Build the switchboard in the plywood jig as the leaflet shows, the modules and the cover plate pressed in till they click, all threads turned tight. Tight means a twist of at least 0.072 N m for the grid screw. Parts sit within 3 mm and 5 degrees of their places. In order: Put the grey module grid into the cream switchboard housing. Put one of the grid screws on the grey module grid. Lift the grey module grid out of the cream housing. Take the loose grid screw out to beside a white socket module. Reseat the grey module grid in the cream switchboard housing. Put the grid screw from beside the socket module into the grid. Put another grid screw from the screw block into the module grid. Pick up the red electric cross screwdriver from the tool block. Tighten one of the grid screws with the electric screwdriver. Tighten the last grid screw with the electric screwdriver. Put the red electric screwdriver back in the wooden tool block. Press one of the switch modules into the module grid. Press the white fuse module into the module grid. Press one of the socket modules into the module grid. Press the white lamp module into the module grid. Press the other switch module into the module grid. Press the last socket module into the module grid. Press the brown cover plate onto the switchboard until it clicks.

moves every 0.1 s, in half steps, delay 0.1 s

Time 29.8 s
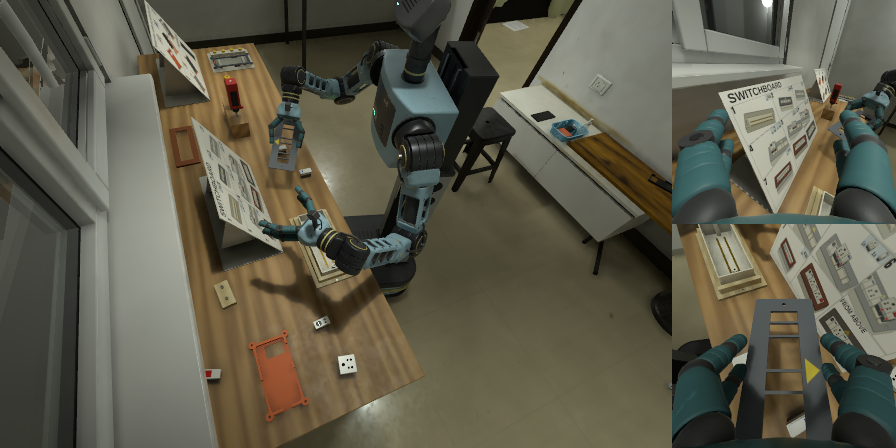C555 R471696470491574434400491504076t519454631i519546631m481551631r481449631e524694552 L480668372421507561560488579112t519566631i519434631m481434631r481566631e573704379

Rm500467497 B485554501
Rm500466496r500534496 B488547501
Rr500535496 B490539500
Rm500465496r500536496 B492529500
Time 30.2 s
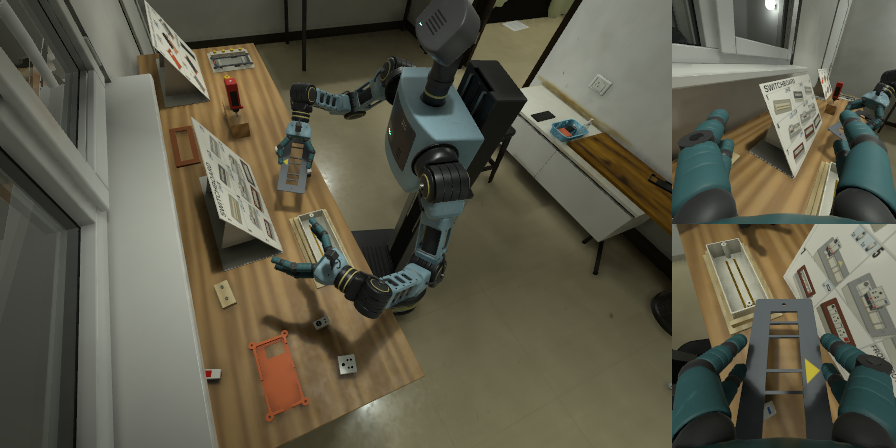C555 R481696446491575434400491504076t519454631i519546631m481550631r481450631e533694529 L490668348421507561560488579112t519566631i519434631m481434631r481566631e583704356

Rm500464496 B495518500
Rm500463495r500537495 B498507500
Rr500538495
Rm500462495
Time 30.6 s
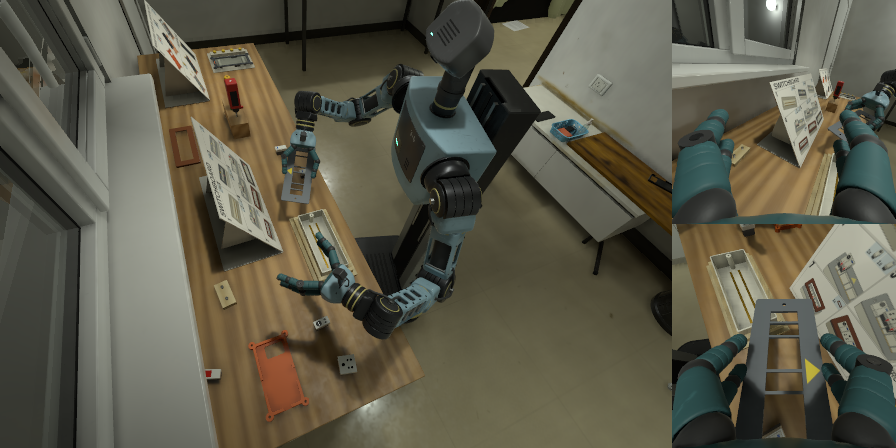C555 R484696438491575434400491504076t519454631i519546631m481550631r481450631e537694521 L493668340421507561560488579112t519566631i519434631m481434631r481566631e586704348

Rm500461495
Rm500461494r500539494
hold
Rm500460494r500540494
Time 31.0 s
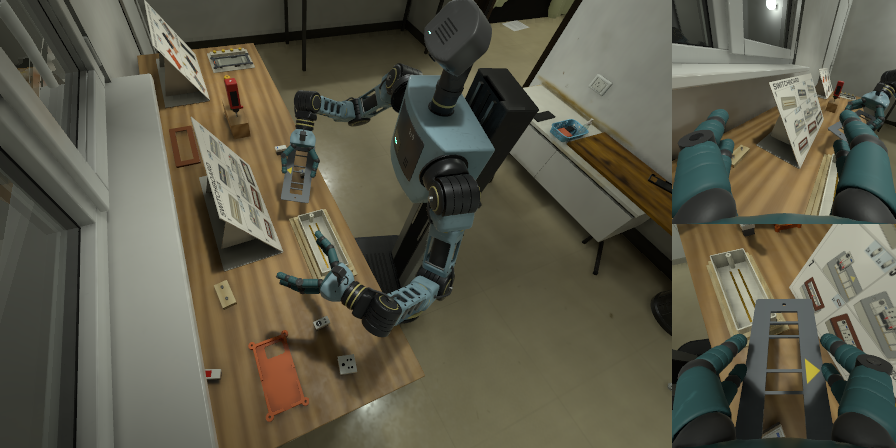C555 R484696439491574434400491504076t519454631i519546631m481550631r481450631e536694521 L493668341421507561560488579112t519566631i519434631m481434631r481566631e586704348

hold
Rm500459494r500541494
hold
Rm500458494r500542494
hold
Rm500457494
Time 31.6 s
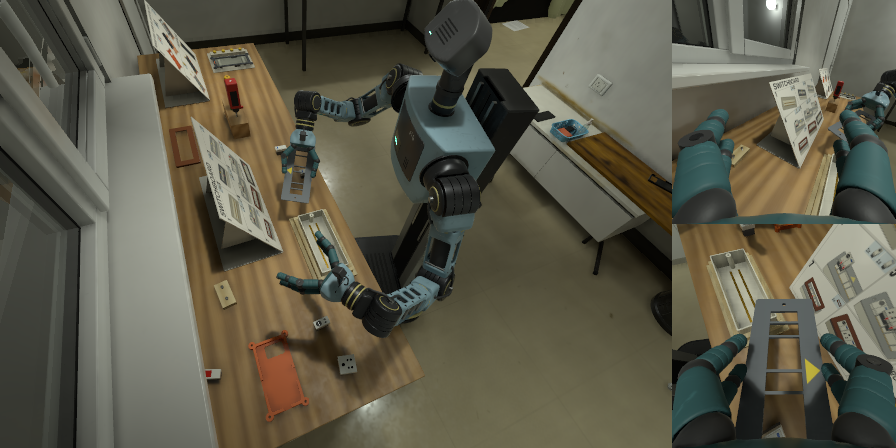C555 R484696439491574434400491504076t519454631i519546631m481550631r481450631e536694521 L493668340421507561560488579112t519566631i519434631m481434631r481566631e586704348

Rr500543494
R506502487498496500500m500456493r500543493
R515506464496490497500r500544493
R526510431493484495500
R538514402491476493500m500455493
R544516383489470492500r500545493
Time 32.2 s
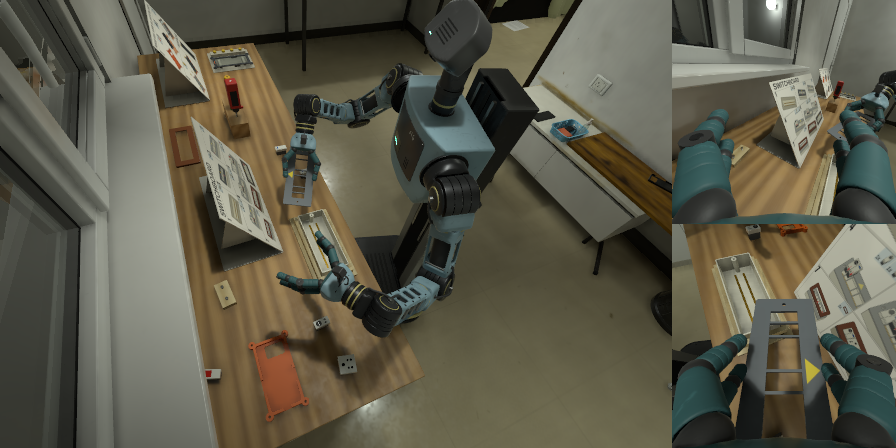C555 R486697434495573432400493499076t519454631i519546631m481550631r481450631e535695518 L493668341421507561560488579112t519566631i519434631m481434631r481566631e586704348

R548520371487468492500m500454493
R550520368485468492500r500546493
R551520366485466492500
R550520368485466492500
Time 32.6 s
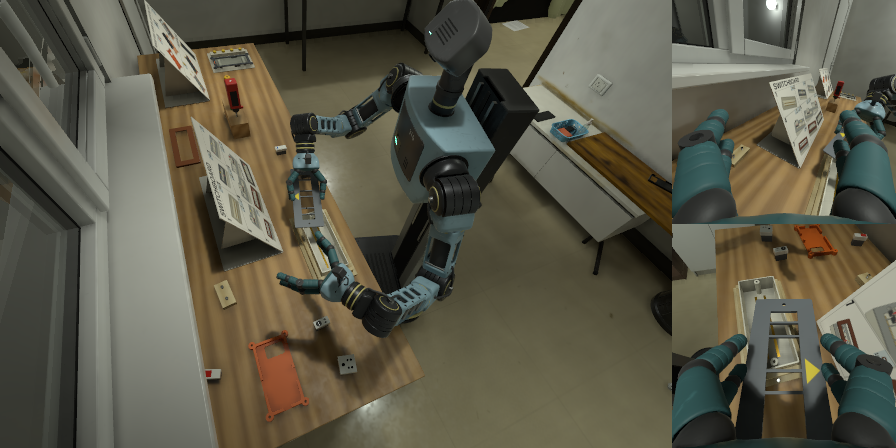C555 R493700413511569428402497483076t519454631i519546631m481550631r481450631e531697505 L493668340421507561560488579112t519566631i519434631m481434631r481566631e586704348

R548522369485468492500
R541532393487474494500
R530544429490484497500
R517544466496492499500
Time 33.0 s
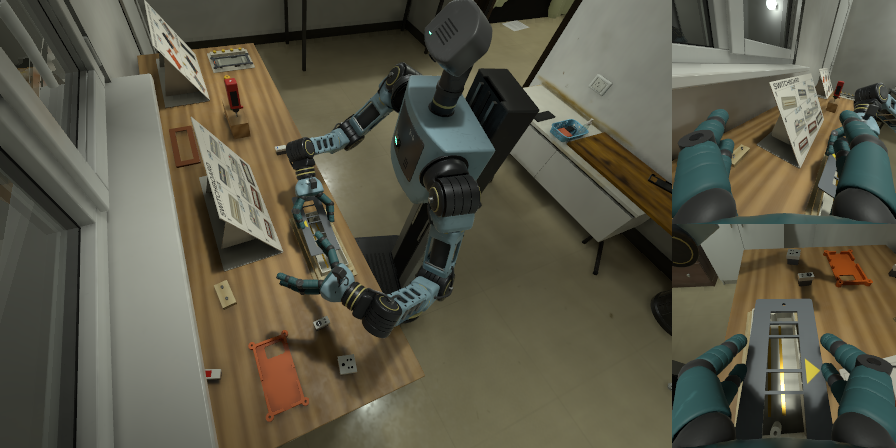C555 R501704392527562427406500465076t519454631i519546631m481550631r481450631e528698490 L493668340421507561560488579112t519566631i519434631m481434631r481566631e586704348

R508530489
hold
hold
hold
